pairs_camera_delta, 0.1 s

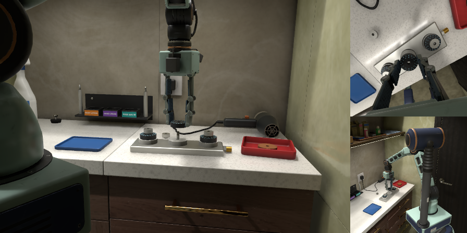R 11 3 801, 0 98 19, 90 9 -42, 45. Base. Camera 1107, 2 -98 -19

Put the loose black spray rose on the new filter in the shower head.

position x=-2 y=+6 z=-2 rotation rx=-0.4 ry=+0.0 rz=+0.3 grip=-3 | base forward=+0 left=+0 turn_left=+0.0
